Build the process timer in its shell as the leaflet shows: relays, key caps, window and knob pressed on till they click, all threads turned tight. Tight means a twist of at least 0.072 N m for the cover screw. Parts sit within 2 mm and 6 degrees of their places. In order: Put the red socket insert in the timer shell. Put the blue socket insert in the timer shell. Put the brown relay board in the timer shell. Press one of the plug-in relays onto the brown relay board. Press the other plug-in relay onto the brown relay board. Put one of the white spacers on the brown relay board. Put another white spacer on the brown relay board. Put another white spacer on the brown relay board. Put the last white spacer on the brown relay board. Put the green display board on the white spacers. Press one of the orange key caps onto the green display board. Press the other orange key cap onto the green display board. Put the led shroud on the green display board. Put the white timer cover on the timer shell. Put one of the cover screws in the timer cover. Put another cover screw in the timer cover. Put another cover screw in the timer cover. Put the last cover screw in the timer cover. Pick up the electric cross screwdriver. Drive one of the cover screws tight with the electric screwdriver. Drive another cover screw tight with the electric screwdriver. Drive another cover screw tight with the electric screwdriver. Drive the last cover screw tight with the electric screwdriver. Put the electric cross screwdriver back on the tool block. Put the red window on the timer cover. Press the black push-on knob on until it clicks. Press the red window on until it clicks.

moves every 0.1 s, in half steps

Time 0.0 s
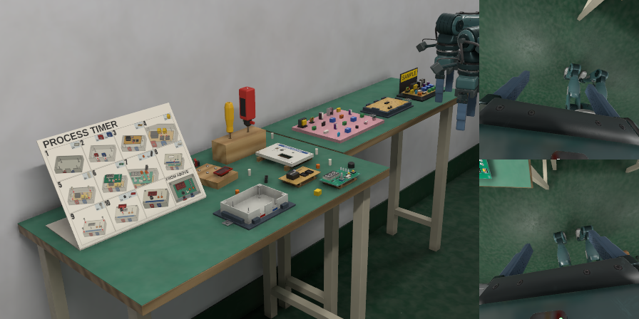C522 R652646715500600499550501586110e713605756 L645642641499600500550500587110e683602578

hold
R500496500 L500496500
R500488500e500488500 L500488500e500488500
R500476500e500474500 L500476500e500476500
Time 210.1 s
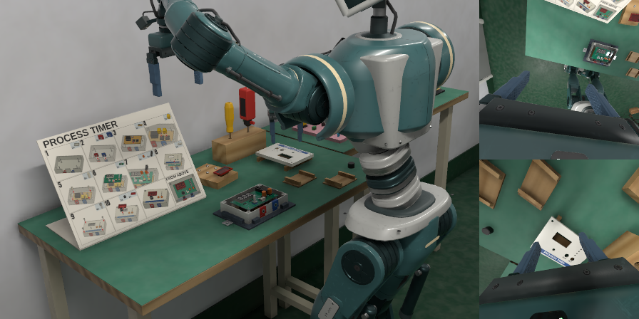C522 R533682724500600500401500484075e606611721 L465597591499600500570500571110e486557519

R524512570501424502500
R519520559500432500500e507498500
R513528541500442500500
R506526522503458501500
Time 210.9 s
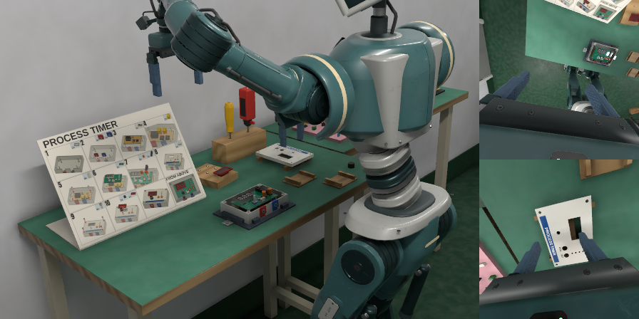C522 R538689737500600500430500429075e608612721 L465597591499600500570500571110e486556519

R500500500
hold
R502508503
R503518505
R502530503
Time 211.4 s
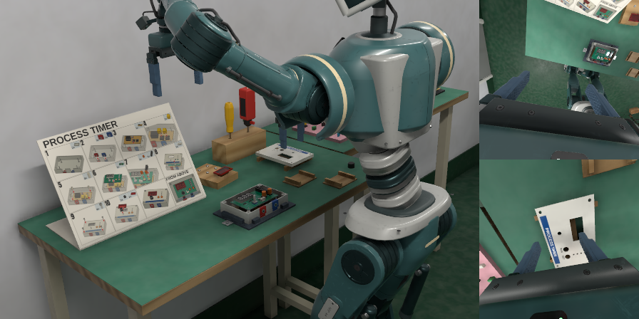C522 R539691738500600500430500429075e608613721 L465597591499600500570500571110e486556519

R502538503
R502534503
R501524502
R500512500
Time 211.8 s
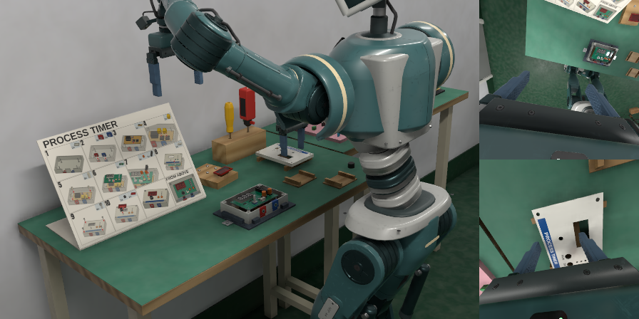C522 R539698738500600500430500429075e606617720 L465597591499600500570500571110e486556519

hold
hold
R500500500501500502460
R500500500501500502460
R500500500500500500460
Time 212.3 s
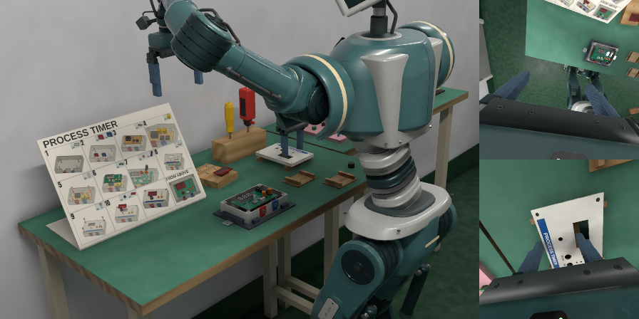C522 R539698738499600500430500429060e607617720 L465597591499600500570500571110e486556519

R500500500500500500460
R500500500500500500490
R500500500500500500490
R500500500500500500490
R500496500
R500492500
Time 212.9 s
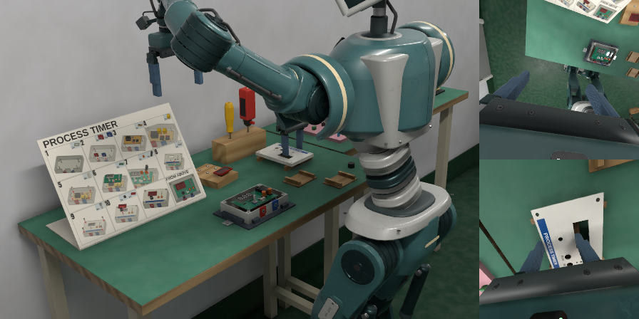C522 R539698738500600500430500429060e607617720 L465597591499600500570500571110e486556519

R500486500
R499480498500502500500
R497472490500510500500
R490468476500520500500
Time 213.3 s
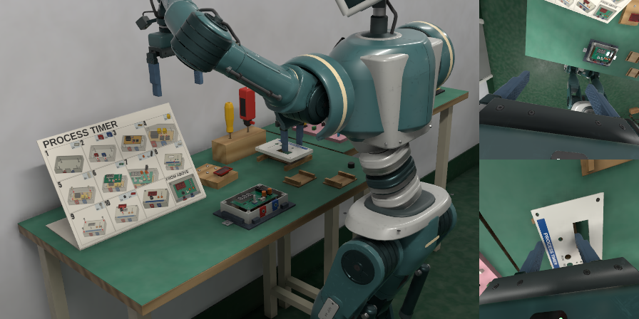C522 R538693737500600500426500433060e608615721 L465597591499600500570500571110e486556519

R480470447500532500500e490482503
R469476418499540498500e479486501
R464482402499546498500
R463486396500550500500
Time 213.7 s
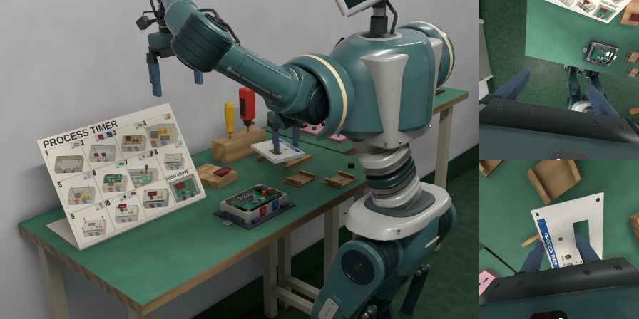C522 R531688719500600501409500459060e604613721 L465597591499600500570500571110e486556519

R461486393498550501500
R460486391498550501500
R461486393500550500500
R461486393500552500500
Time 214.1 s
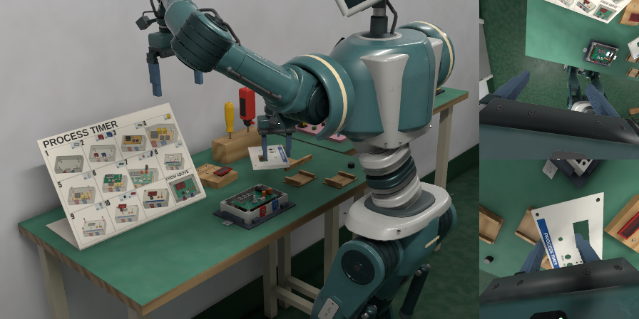C522 R523685696500600501400500495060e594615718 L465597591499600500570500571110e486556519

R459486394498552501500e433508475
R461486393498550501500
R462486395500550500500
R462486395500550500500
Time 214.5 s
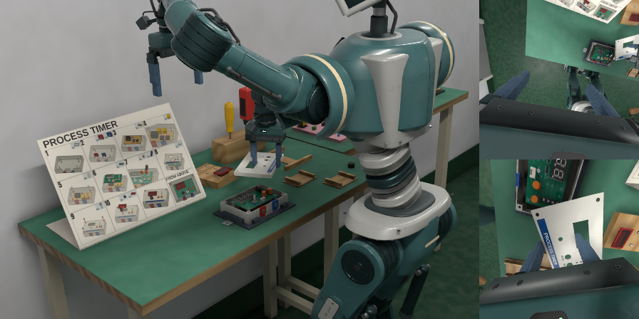C522 R514682672500600501406499533060e579618712 L465597591499600500570500571110e486556519

R459486394498550501500
R461490397498550501500
R468504412500544500500
R473514432500536500500
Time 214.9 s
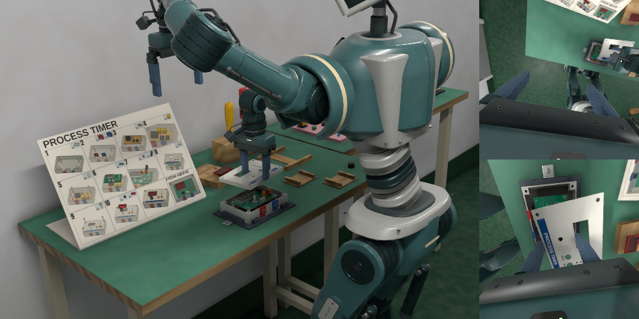C522 R506681652500600501422499563060e565622700 L465597591499600500570500571110e486556519

R485520460498526501500e476512472
R494522487499514503500
R500514500501506502500
hold
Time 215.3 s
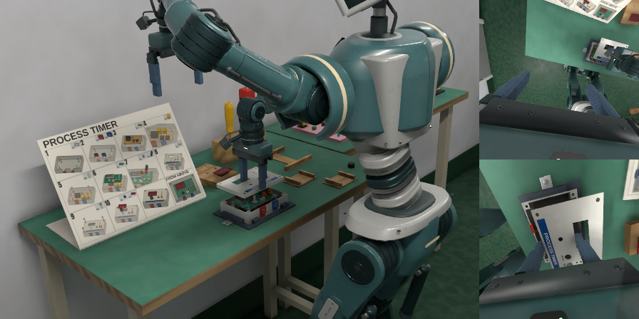C522 R505685649499600501429499571060e562624696 L465597591499600500570500571110e486557519

hold
R503500489
R505502478
R511508468
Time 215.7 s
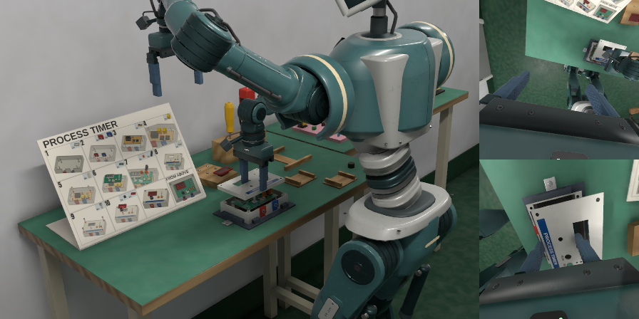C522 R505686645499600501429499570060e561624695 L465597591499600500570500571110e486556519

R513516464
R508520474
R503520489
R500514500500502500500
